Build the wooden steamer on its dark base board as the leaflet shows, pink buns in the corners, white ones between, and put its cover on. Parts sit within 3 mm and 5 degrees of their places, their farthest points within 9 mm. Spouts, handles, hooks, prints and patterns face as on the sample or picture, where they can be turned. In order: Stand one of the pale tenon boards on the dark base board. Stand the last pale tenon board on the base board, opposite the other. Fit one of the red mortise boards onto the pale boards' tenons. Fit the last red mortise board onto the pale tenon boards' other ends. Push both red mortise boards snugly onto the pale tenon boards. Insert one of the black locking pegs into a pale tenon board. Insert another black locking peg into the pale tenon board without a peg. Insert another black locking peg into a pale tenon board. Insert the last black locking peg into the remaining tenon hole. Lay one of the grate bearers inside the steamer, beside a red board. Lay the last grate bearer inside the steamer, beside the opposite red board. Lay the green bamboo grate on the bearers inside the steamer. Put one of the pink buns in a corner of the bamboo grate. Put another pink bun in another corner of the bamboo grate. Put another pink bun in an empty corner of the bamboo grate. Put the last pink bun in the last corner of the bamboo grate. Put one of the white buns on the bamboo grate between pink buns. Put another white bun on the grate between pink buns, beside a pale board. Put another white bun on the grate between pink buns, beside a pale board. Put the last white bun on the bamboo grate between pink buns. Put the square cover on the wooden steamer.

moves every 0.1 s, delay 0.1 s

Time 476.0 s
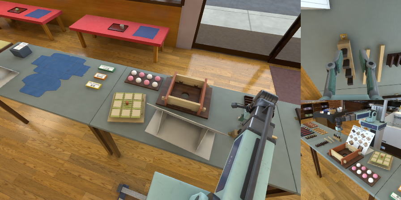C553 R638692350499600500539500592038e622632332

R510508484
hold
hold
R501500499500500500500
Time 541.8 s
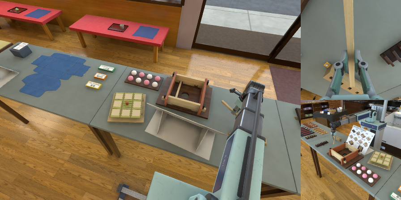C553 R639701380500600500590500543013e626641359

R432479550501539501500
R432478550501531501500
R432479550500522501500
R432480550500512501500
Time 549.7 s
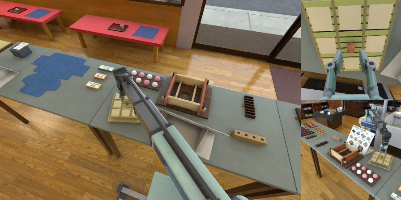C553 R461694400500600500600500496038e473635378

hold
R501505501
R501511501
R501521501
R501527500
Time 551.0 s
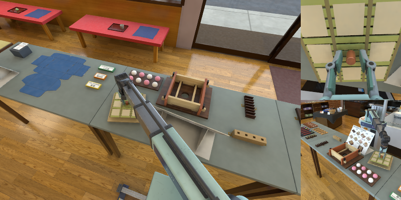C553 R462705400500600500600500496038e473645378

hold
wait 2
R500494500
R501486500
R503470502
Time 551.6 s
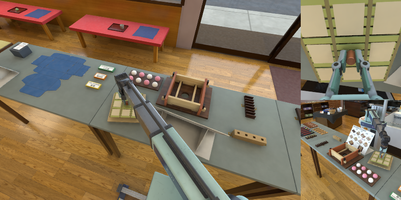C553 R462705400500600500600500496019e473645378

R507457505500501500500
R516449514500502500500
R527450524500503500500
R541463535500505500500
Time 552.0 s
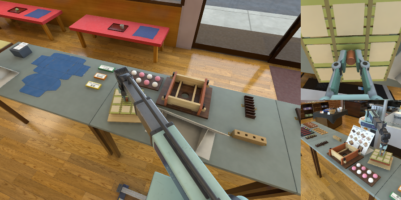C553 R464691402500600500600500495019e477631381

R553478542500506500500
R563490543500507500500
R570496540500507500500
R575498532500507499500
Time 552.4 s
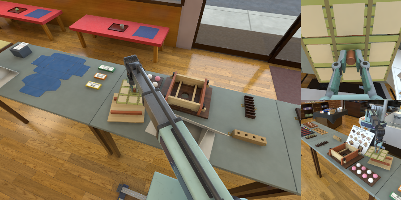C553 R479684413500600500599500489019e488626390

R578499525500507499500
R580500519500507499500
R581500514501507500500
R582500510501507500500
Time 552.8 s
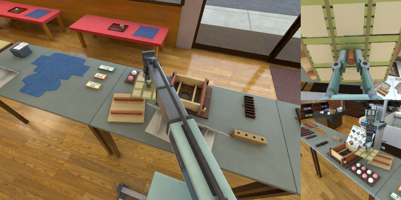C553 R503684423500600500598500481019e510626399

R583499507500507500500
R583499504500508499500
R583499503500507499500
R582500502500507499500
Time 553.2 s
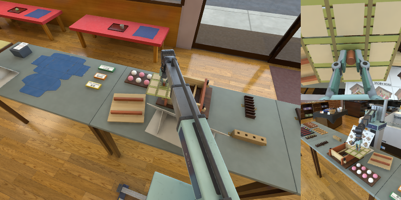C553 R534684426500600500596500472019e539626401

R581501502500506500500
R575502502
R566504501500503499500
R549505501
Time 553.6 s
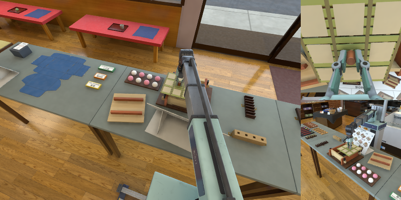C553 R559684426499600500594501466019e561627401

R532506500500501499500
R517505500
hold
hold
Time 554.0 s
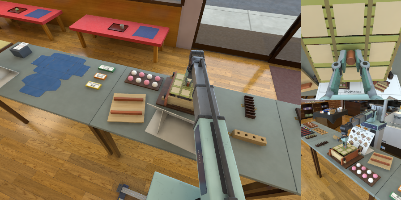C553 R570686426500600500594500465019e567628401

hold
hold
R500502500
R500506500
R500509500
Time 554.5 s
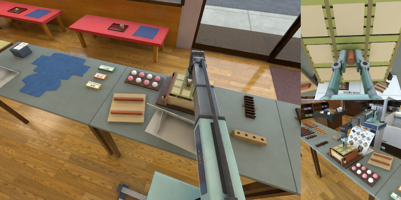C553 R570686426500600500594500465019e567628401

R500511500
R500512500
R500514500
R500519500
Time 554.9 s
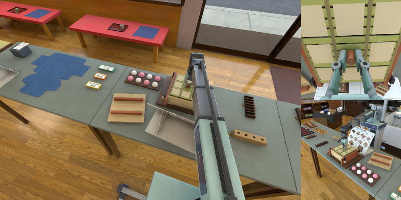C553 R570690426500600500594500465019e567631401

R500523500
R500526500
R500525500
R500521500
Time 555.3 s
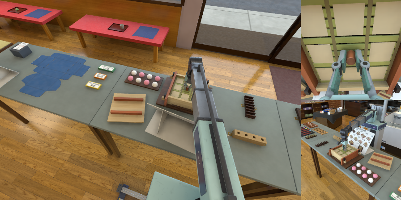C553 R570698426500600500594500465019e567637401

R500515499
R500508500
hold
R500501500
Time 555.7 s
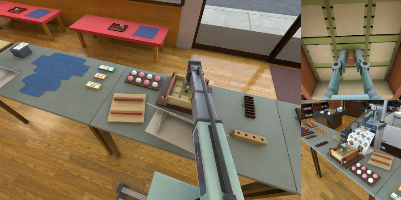C553 R570703426500600500594500465019e567642401

hold
hold
R500501500500500500512
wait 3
R500496500
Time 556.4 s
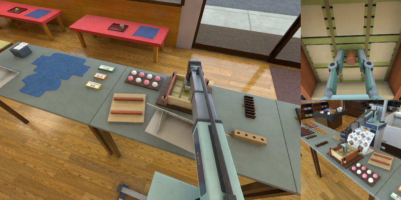C553 R570703426500600500594500465031e568643401

R500490500
R500480500
R500468500
R500463500
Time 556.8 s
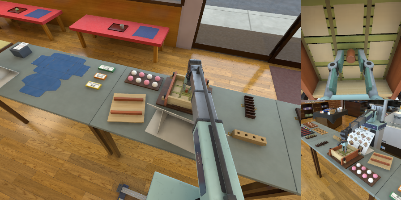C553 R570700426500600500594500465031e568641401

R500466500
R500476500
hold
hold
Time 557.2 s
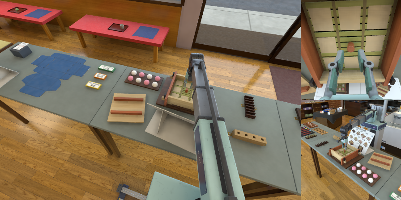C553 R570689426500600500594500465031e568631401

hold
hold
hold
B500506500
B500516500
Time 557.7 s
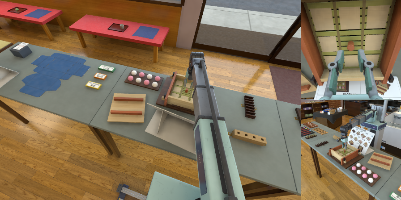C553 R570688426500600500594500465031e568630401

B500529500
B500540500
R499500500 B499549500
B499557500
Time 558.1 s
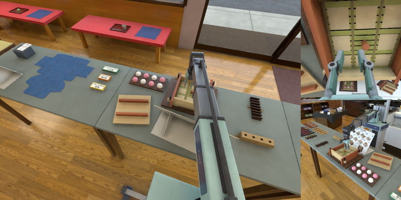C552 R561687432500600500594500466031e560629407

B500563500
B499566500
B499567500
B499567500
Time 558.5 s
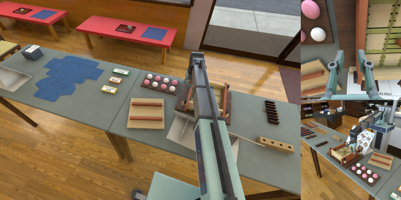C553 R565689423500600500594500465031e565631397

B499564500
B499559500
B500551500
B500542500
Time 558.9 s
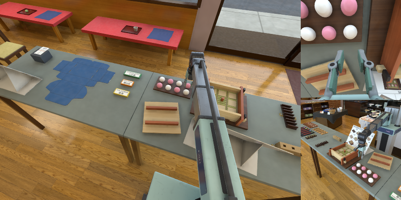C553 R566689429500600500594500467031e566630403

B499532500
B499521500
B500509500
hold
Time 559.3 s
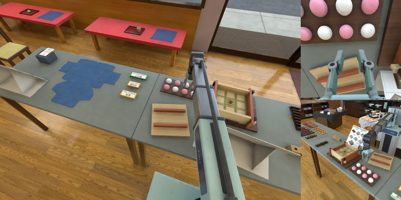C553 R567690425500600500594500466031e565631400

hold
hold
hold
hold
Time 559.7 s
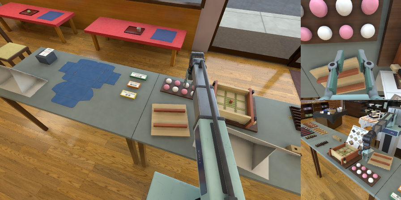C553 R567690425500600500594500466031e565632400

R504502503
R508505507
R517510515
R526515522
R536521531
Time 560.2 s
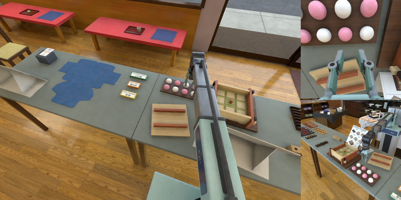C553 R569691426500600500594500466031e566633402

R542526536
R542528535
R537527531500500500529
R526522522
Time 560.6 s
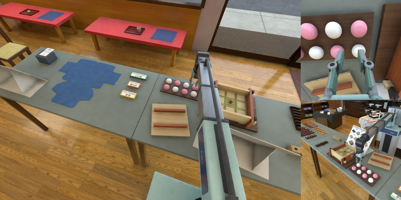C553 R582698437500600500594500466031e577639412

R517517514
R508510507
hold
hold
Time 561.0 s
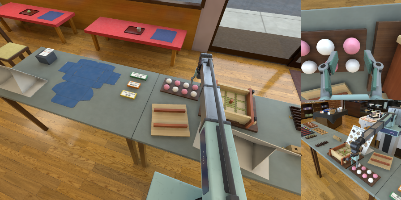C553 R589705443500600500594500466060e584645419

hold
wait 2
R500505500
R501511500
R501521500
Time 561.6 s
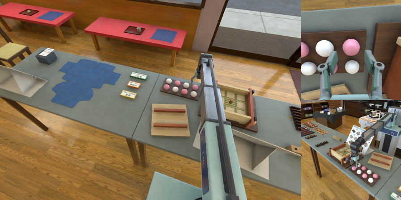C553 R589706443500600500594500466060e584646419

R501527501
R500526500
R500520500
R500511500
